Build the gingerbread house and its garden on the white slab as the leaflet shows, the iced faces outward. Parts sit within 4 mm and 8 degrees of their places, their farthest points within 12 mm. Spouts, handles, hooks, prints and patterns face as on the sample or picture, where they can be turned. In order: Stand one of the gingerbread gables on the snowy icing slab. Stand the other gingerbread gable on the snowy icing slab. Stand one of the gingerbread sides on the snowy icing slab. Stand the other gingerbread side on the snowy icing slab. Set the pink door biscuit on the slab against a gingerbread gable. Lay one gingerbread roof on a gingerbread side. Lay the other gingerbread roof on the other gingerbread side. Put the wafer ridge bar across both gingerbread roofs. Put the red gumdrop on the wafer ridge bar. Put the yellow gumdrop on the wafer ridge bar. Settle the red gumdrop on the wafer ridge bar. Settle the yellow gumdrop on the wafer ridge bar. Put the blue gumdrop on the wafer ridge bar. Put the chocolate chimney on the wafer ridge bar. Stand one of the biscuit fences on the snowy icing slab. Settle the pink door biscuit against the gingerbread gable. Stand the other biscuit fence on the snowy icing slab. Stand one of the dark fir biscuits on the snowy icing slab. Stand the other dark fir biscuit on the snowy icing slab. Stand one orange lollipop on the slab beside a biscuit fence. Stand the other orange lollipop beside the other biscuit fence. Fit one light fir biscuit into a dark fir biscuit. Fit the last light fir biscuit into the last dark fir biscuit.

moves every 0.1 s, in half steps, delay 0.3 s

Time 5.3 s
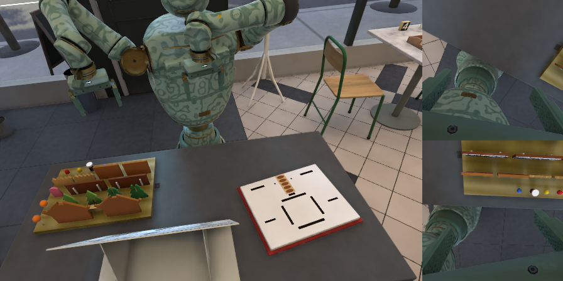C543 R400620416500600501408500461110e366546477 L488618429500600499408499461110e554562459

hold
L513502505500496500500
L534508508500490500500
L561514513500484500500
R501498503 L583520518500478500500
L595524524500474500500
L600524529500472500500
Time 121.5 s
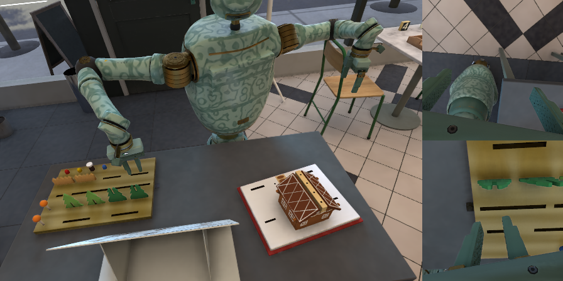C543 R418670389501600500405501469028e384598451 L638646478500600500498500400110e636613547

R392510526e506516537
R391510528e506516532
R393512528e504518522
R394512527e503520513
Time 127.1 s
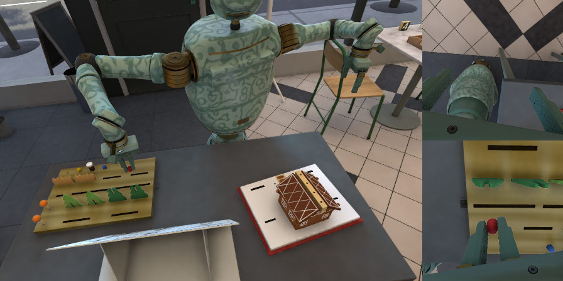C543 R420666387499600500407499464015e384596448 L638646478500600500498500400110e636613547

R608490481500498500500e531530395
R610488482500498500500
R609486484499496497500
R609486484
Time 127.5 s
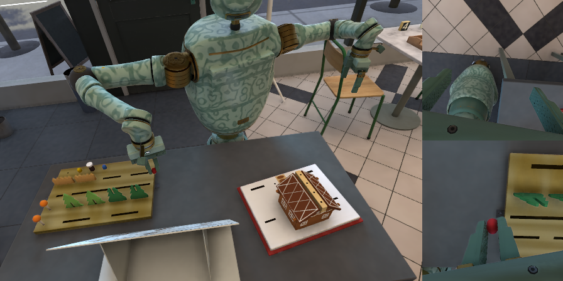C543 R443664383499600500408500462015e388599427 L638646478500600500498500400110e636613547

R608484486500498500500
R608484486500498500500
R607484488
R607484489499498497500
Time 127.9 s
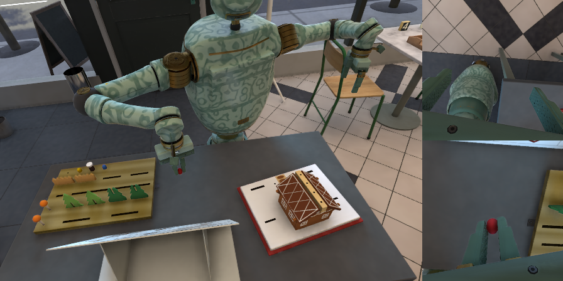C543 R467661379500600500409500459015e399606404 L638646478500600500498500400110e636613547

R608484490501496498500
R608484490
R608484490498498499500
R607484492498496499500
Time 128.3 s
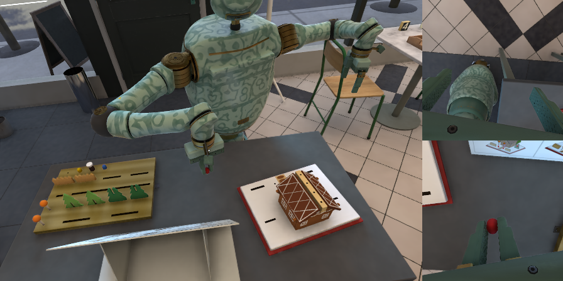C543 R490658376499600500409500458015e419611386 L638646478500600500498500400110e636613547

R607482494
R607482494499498497500
R607484492499498497500
R607484492e605494497
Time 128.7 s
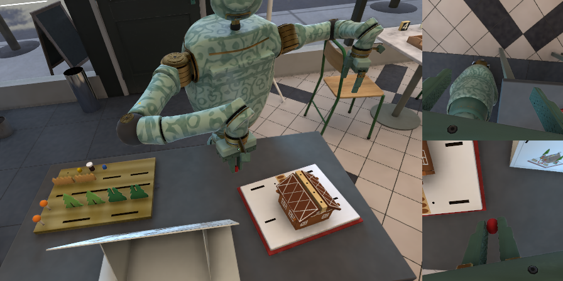C543 R513655374499600500410499456015e442609375 L638646478500600500498500400110e636613547

R607484494501496498500e607496506
R607484494e605494514
R602488494e602496521
R590498495498498499500
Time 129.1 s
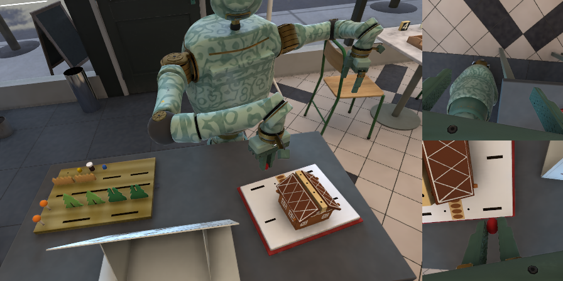C543 R537651372499600500411499455015e466607372 L638646478500600500498500400110e636613547

R561516495
R527530496497498496500
R506524496
hold
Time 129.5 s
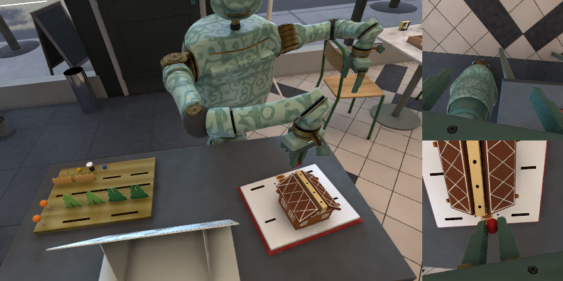C543 R559649372499600501412499453015e488605377 L638647478500600500498500400110e636613547

R498500499500500500500
hold
hold
R500506500
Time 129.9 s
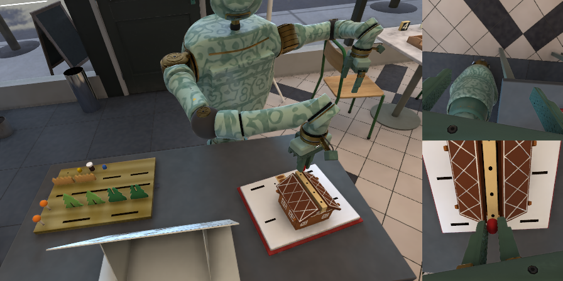C543 R562653371500600500412500452015e491608378 L638646478500600500498500400110e636613547

R500514500501502498500
R499518502
R497516501499500497500
R497516501
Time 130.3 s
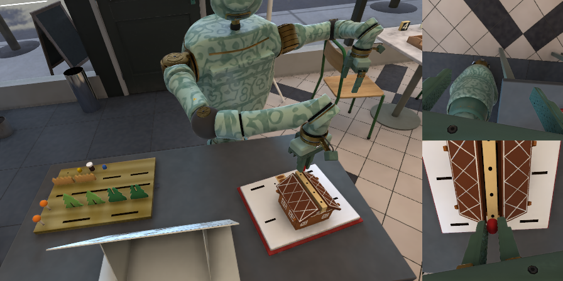C543 R562654371500600500412500452015e491609378 L638646478500600500498500400110e636613547

R500514500
R500514500
R500516500
R498514499
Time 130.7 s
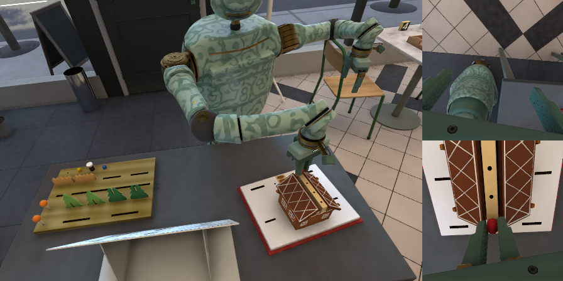C543 R562658371501600500412501453015e490612378 L638646478500600500498500400110e636613547

hold
hold
hold
R500510500
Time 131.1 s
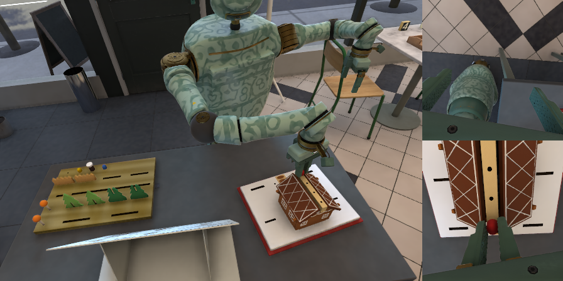C543 R562659371501600500412501453015e490613378 L638646478500600500498500400110e636613547

R500514500
hold
hold
hold
R499508502502500501509
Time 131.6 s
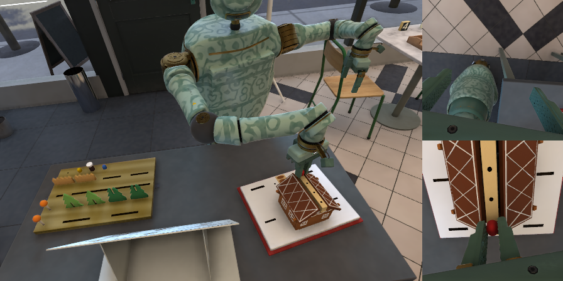C543 R563660371501600500412501453016e490613378 L638646478500600500498500400110e636613547

hold
hold
hold
hold
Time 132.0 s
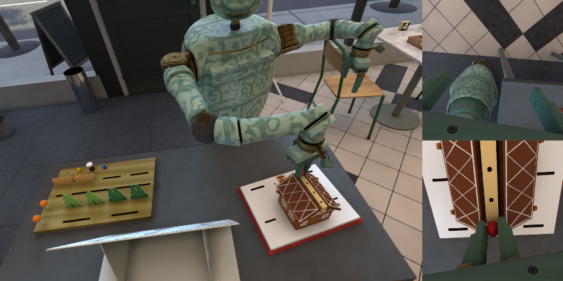C543 R563661371501600500412501453015e490614378 L638646478500600500498500400110e636613547

hold
hold
R498480499
R498462499499500502500
R499458497
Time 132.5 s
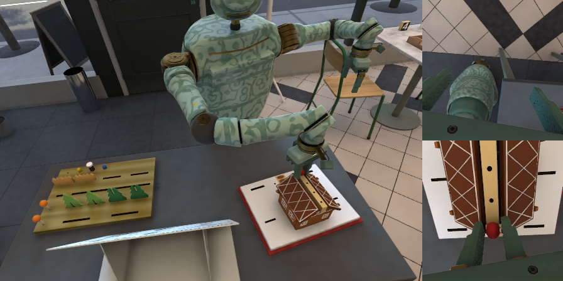C543 R563662371501600501412501453024e490614378 L638646478500600500498500400110e636613547

R500464500
R500478500
hold
hold
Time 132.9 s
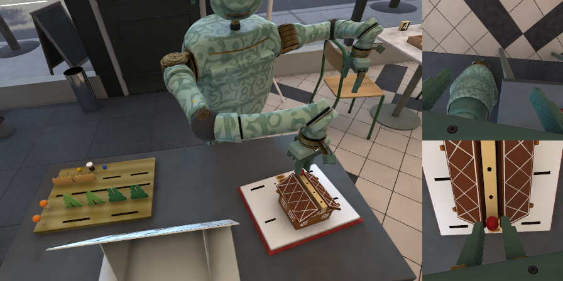C543 R562656371500600500412500453024e491610378 L638646478500600500498500400110e636613547

R499500502500500500483
hold
hold
hold
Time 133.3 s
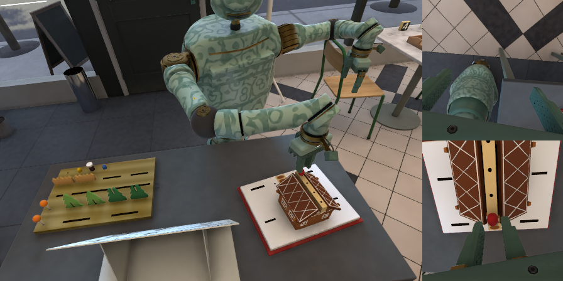C543 R562653371500600500412500453024e491608378 L638646478500600500498500400110e636613547

hold
hold
hold
R500502500
R500506500
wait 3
